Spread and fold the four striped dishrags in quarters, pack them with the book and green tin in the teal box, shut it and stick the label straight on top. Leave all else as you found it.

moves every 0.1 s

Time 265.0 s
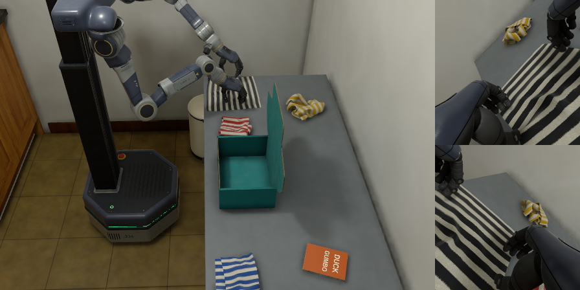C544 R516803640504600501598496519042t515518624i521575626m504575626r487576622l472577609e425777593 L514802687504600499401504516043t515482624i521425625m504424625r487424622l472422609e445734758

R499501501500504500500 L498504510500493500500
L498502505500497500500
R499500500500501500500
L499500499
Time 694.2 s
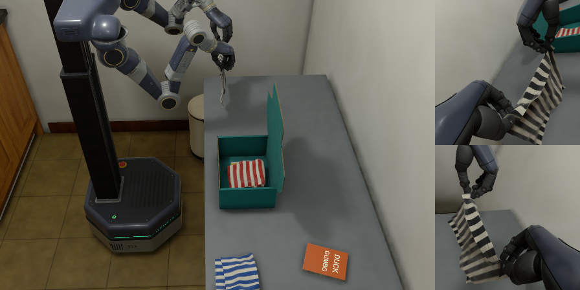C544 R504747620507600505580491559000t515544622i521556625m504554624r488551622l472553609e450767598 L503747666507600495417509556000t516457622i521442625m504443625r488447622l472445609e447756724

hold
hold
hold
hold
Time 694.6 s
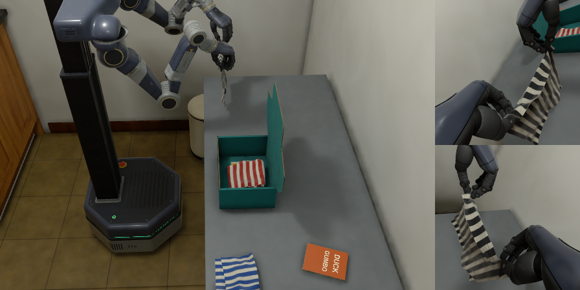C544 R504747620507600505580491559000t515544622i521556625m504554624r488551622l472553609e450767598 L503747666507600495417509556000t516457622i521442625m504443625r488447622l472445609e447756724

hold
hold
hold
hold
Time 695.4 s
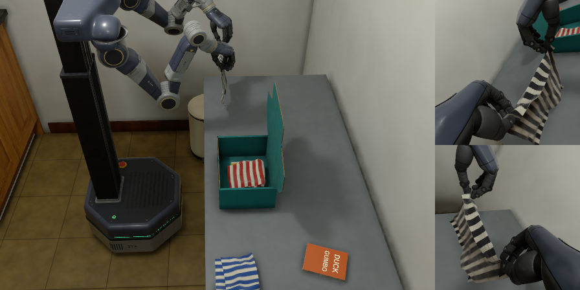C544 R504747620507600505580491559000t515544622i521556625m504554624r488551622l472553609e449767598 L503748666507600495417509555000t516457622i521442625m504443625r488447622l472445609e447756724

R498510500 L499509500
R499512500 L499512500
R499514499 L499514500
R500516499 L500516500
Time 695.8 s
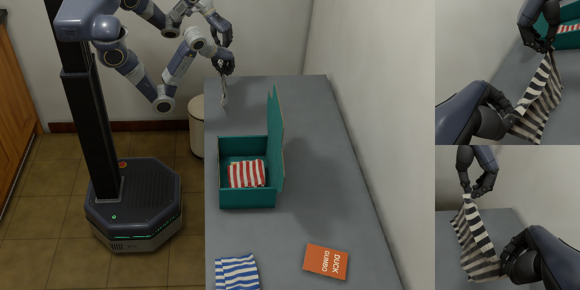C544 R504753620507600505580491559000t515544622i521556625m504554624r488551622l472553609e444770596 L503753666507600495417509556000t516457622i521442625m504443625r488447622l472445609e443760723

R501518500 L501517500
R502518500 L502517500
R506517500 L507517500
R511516499 L511516500
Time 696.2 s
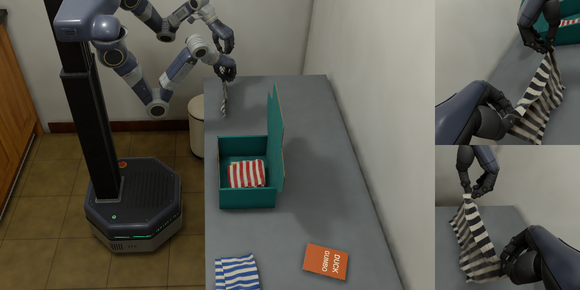C544 R506761620507600505580491559000t515544622i521556625m504554624r488551622l472553609e439774595 L505761666507600495417508556000t516457622i521442625m504443625r488447622l472445609e438764721

R515515499 L515515500
R516514500 L516514500
R515515500500500500500 L515514501
R514514500 L514514500
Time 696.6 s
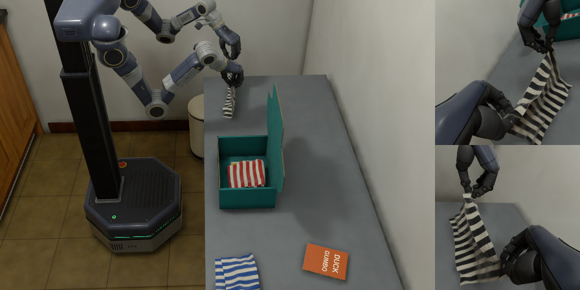C544 R513768620506600505580492559000t515544622i521556625m504554624r488551622l472553609e438774594 L513768666506600495417508556000t516457622i521442625m504443625r488447622l472445609e438765720

R514514500 L514513500
R515513500 L515513500
R515513500 L515513500e503497501
R515513500 L515513501
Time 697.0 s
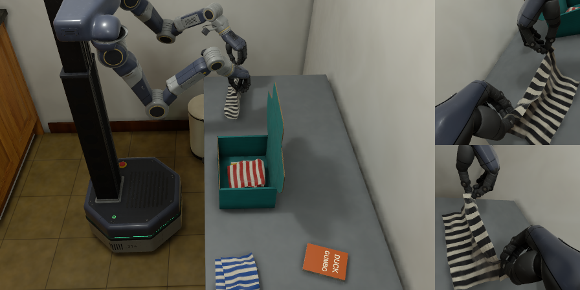C544 R521775620506600505580492559000t515544622i521556625m504554624r488551622l472553609e438774594 L520774666506600495417508556000t516457622i521442625m504443625r488447622l472445609e439765720

R515513500 L515513501
R515513500 L515513500
R515512500 L515512500
R515512500 L515512501
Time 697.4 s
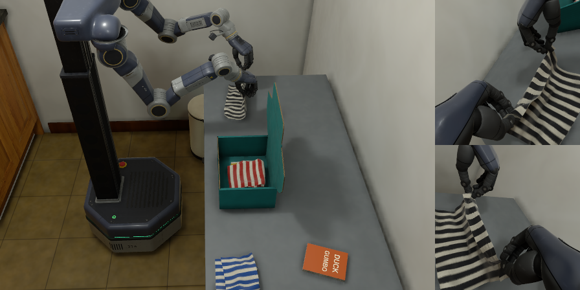C544 R528781620507600505580492560000t515544622i521556625m504554624r488551622l472553609e440773594 L527780667506600495417508556000t516457622i521442625m504443625r488447622l472445609e441764719

R514512500 L514511500
R513511500 L513510500
R511508500 L511508500
R509507500 L509507500
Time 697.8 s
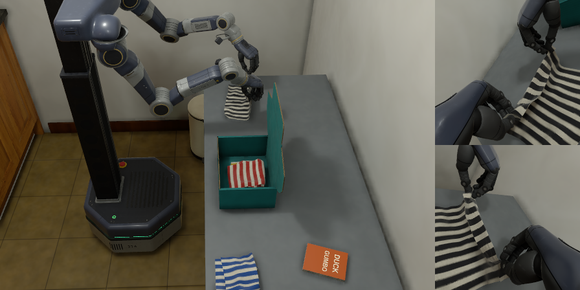C544 R534785621507600506580491559000t515544622i521556625m504554624r488551622l472553609e443771594 L533785667506600495417508556000t516457622i521442625m504443625r488447622l472445609e444762718

R506505500 L507505501
R504503499 L505503500
R502501499
hold
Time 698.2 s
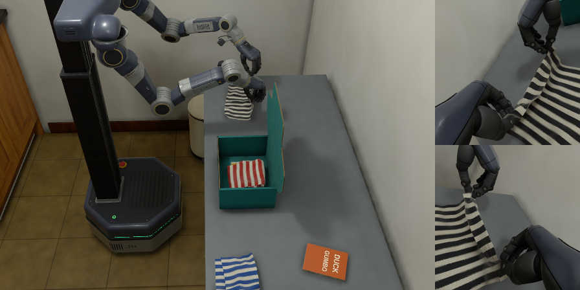C544 R536787620507600505580491559000t515544622i521556625m504554624r488551622l472553609e444771594 L535786667507600495417508556000t516457622i521442625m504443625r488447622l472445609e445762717

hold
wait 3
R497500501 L498501501
R494502502 L496502502500501499500
R491503503 L494503503500502499500
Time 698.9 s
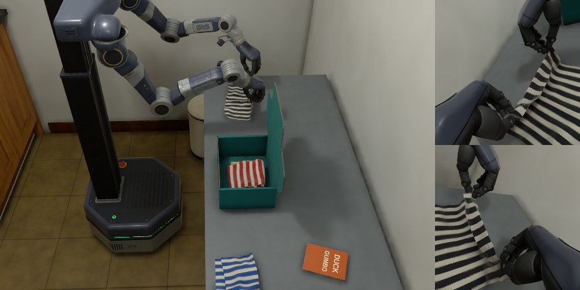C544 R535788621507600505580491559000t515544622i521556625m504554624r488551622l472553609e443771594 L535787667507600495418509556000t516457622i521442625m504443625r488447622l472445609e444762717

R488503504500500499500 L492504503500503499500
R486505504 L490506504500504499500
R485507504501501499500 L489507504500504499500
R484508504 L488508503500503500500
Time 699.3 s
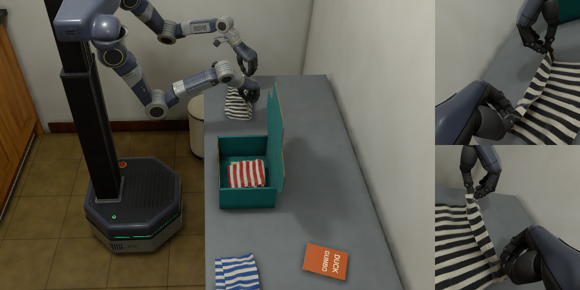C544 R529790623508599506580490559000t515544622i521556625m504554624r488551622l472553609e437774593 L531790669508599494421510560000t516457622i521442625m504443625r488447622l472445609e439765718

R483508504 L488508503500503500500
R482508503501499499500 L486509502499504499500
R481508502 L484508502499504499500
R480508502 L482508502499503499500
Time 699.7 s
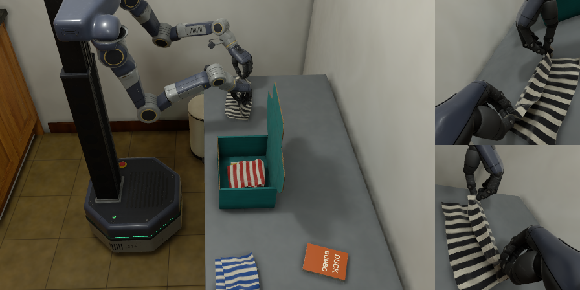C544 R522794625509599507580488559000t515544622i521556625m504554624r488551622l472553609e429777592 L525794670509599493424512564000t516457622i521442625m504443625r488447622l472445609e433769717

R480509502501500499500 L482509501499503499500e483508499
R481510501501499499500 L483510501500503499500
R483510501501499499500 L485509501500503500500
R487510501 L488510501499502500500
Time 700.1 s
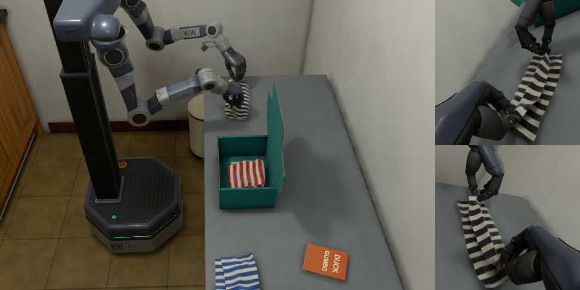C544 R514798626511599508579487560000t515544622i521556625m504554624r488551622l472553609e420780589 L518798671510599491427513568000t516457622i521442625m504443625r488447622l472445609e425773716

R491511501 L491511501
R496512502 L496512499500501500500
R500513502 L501512499
R504512501 L504512499
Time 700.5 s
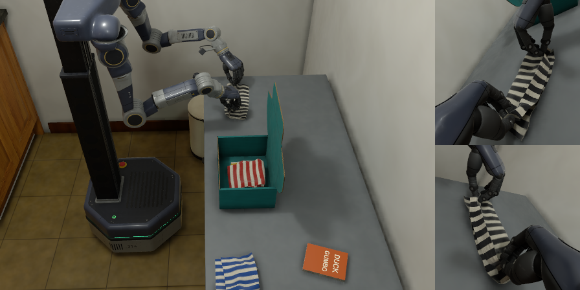C544 R512804627511599508579486560000t515544622i521556625m504554624r488551622l472553609e416780588 L516804671510599491428514569000t516457622i521442625m504443625r488447622l472445609e422774714

R506511500 L506511499
R506508500500500499500 L506508498
R504505500 L504505498
R502502500 L501502500
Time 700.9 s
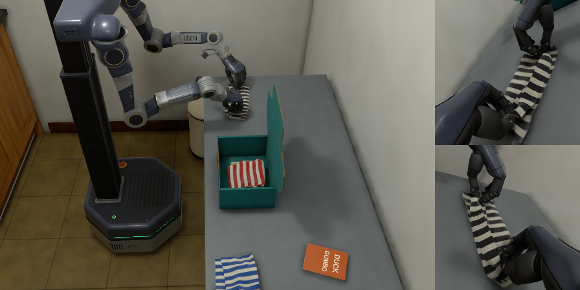C544 R515808627511599508579486560000t515544622i521556625m504554624r488551622l472553609e417780588 L519808671510599491428513569000t516457622i521442625m504443625r488447622l472445609e424774714

R500500500 L500500500
hold
hold
R501500501 L500499498
R502500502t501503499i499496498m500501500r500502500l500502500 L502499497t500497499i500504498m500501499r500498500l500498500
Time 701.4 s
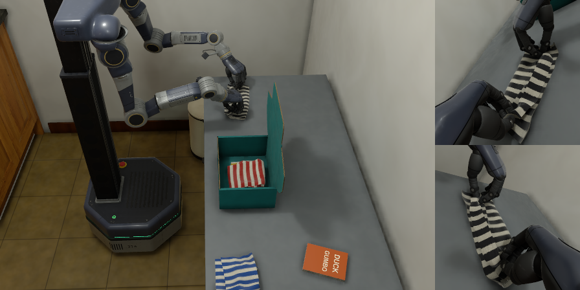C544 R515808627511599508579486560000t515544622i521556625m504554624r488551622l472553609e418780589 L519808670510599491428514568000t516457622i521442625m504443625r488447622l472445609e424774714

R503499503t500491501i500505500m500508501r499511500l500510500 L503500497t499508501i500496500m500495500r500491500l500492500
R503499503t500490502m500506501r500508500l500509500 L503499496t499511502
R504499503t500481502i500514501m500513501r500511500l500512500 L503499495t499519502i500488501m500488501r500487500l500488500
R504499503r500510500l500511500 L503499496t500514501r500490500l500491500
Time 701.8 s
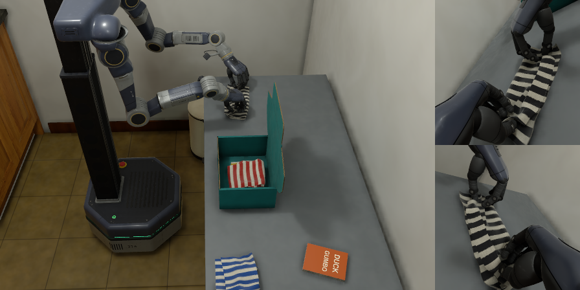C544 R517808628511599508579486560014t515533624i521562625m504563625r487561622l472563610e420780589 L521808669510599491428513569017t515468624i521437625m504436625r488437622l472435609e426773715

R501498501r500510500 L501498498t500508500m500494500l500492500
R498497499t500498500i500501500m500502500r500505500 L498496500t500502500i500499500m500499500l500497500
R497490498t500497500i500502500m500502500r500504500l500503500 L497490501t500502500i500498500m500498500r500498500l500497500
R498484499t500497500i500503500m500503500r500503500l500504500 L498485501r500498500l500497500
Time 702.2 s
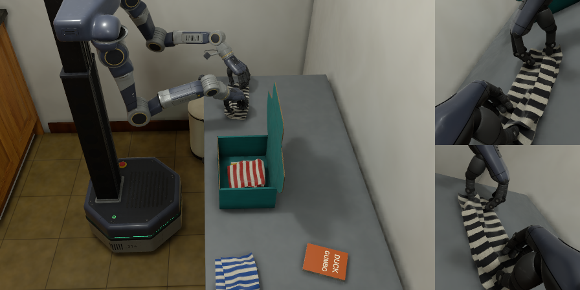C544 R517806629511599508579486560030t515524624i521569625m504570625r487570622l472572610e420780589 L521806668510599491428514568032t515477624i521430626m504430625r488430622l472428609e427773715

R499484500500499500500t500496500m500504500r500503500 L499483500r500498500
R499486500t500496500i500503500m500504500r500503500l500504500 L499484500t500502500i500499500m500499500r500498500
R500487500500499500500i500503500r500503500 L498485502t500501500
R499487500500498500500t500496500i500504500m500503500r500504500l501504500 L496486504500501500500t500501500i500499500m500499500l500499500
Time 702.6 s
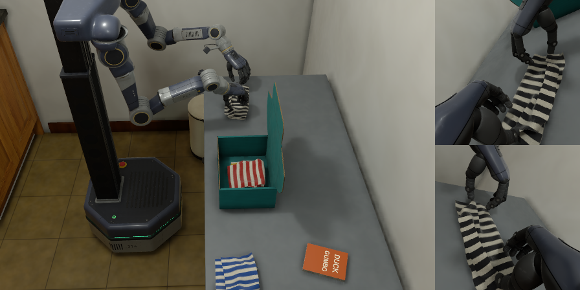C544 R517800629511599508578486561039t515520624i521574625m504574625r487574622l472577610e422779590 L521799669510599491428513569036t515478624i521428626m504428625r488427622l472426609e428772716

R498488500499496501500 L495485505501502500500
R499488501499495501500t500496500i500503500m500504500r500503500l500503500 L495486506501502500500t500501500i500499500m500499500r500499500e503495509
R499488501499494501500 L494486508500502501500
R498489500499494501500t500497500i500503500m500503500r500503500l500503500 L493487509501503501500t500501500i500499500m500499500l501499500
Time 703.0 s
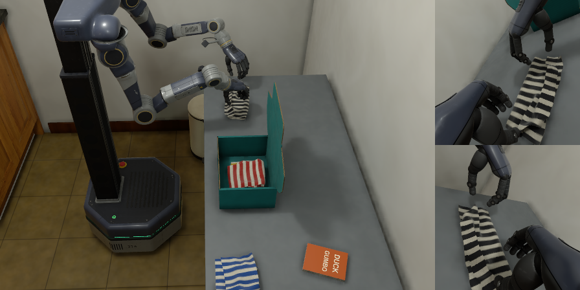C544 R517795629509599508574488567047t515516624i521577625m504578625r487578622l472580610e426778591 L519793672509599491430513571037t515479624i521427626m504427625r487426622l472425609e429770719

R499489501499493500500i500503500m500502500r500503500 L492487510501503501500
R499490501499492501500t500497500i500504500m500503500r500504500l500504500 L491488511501503501500t500501501i500499500m500499500r500499500l500499500
R498492501499492501500 L491489512501504501500l500499500
R498493501499491501500t500496500i500503500m500503500r500503500l500503500 L490489514501504501500t500501500i500499500m500499500
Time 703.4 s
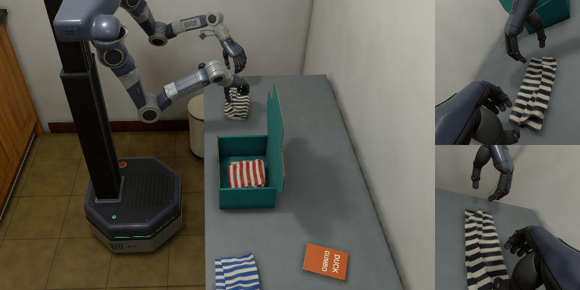C544 R517790630507599507566490575054t515513624i521582625m504581625r487582622l472585610e431777592 L516788677508599492434511574039t514480625i521426626m504426626r487425622l473424609e428769722

R498494502499490502500 L489490515501504501500l500499500
R498495502498490502500t500497500i500503500m500503500r500503500l500502500 L489491515501504501500r500499500
R498496502498491501500 L490492513501504501500
R498497501499492501500t501498500m500502500l500501500 L492494511501503501500t501501500
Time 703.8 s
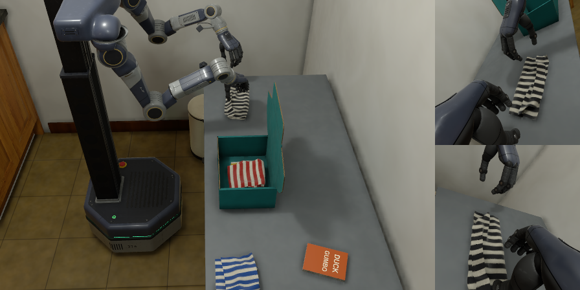C544 R516788631504600505554493584060t514509624i521585626m504584625r487585622l472587610e436775592 L511784684506600493439509578040t514481624i521426626m504425626r487425622l473423609e427768725

R498498500499494501500 L493496509501502501500
R499499500499496500500e505497504 L495497506501502501500
R499499500500497500500 L497498503
hold
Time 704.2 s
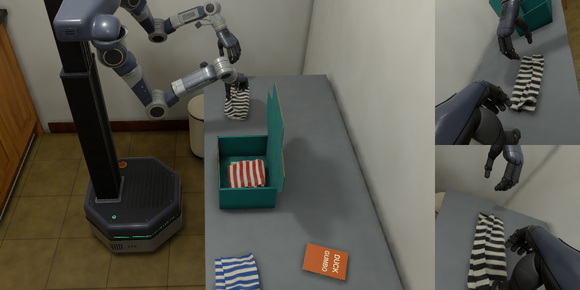C544 R516788631503600504547495588062t515508624i521585626m504585625r487586622l472588610e438774593 L509783687505600494441507580041t515481624i521426626m504425626r487424622l473423609e427767726

hold
hold
R499500499500502500500t500501500l500501499 L499501496500498500500
R499501499500504500500r500498500l500498500 L500503493500495500500
